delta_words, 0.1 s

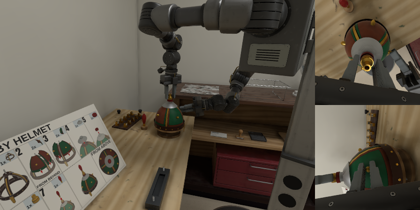R 152 390 1053, -96 26 14, 28 95 17, 11. L 75 298 1007, 0 100 0, 87 0 49, 36. Base. Camera 524, 0 33 94, 100 -1 0

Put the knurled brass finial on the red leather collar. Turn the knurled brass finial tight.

R right 0 tipaway 0 close 5 L right 0 ccw 27 B500500500
